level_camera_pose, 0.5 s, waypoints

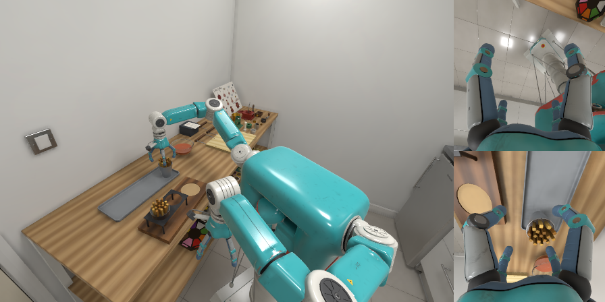R -301 613 884, 1 100 1, -38 0 92, 94, tips 0 -54 123, 54 0 123, 0 54 123, -53 0 123. L 11 571 378, 0 100 0, -58 0 81, 126, tips 0 73 123, 73 0 123, 0 -73 123, -73 0 123. Base. Camera 1638, 3 53 85, 100 -6 0
R425653471501600501462500592094t500500500i500500500m500500500r500500500 L503643344500600500442500581126t500500500i500500500m500500500r500500500 B500500500

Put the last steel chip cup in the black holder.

R422654484501600501462499592095t500499500i501500500
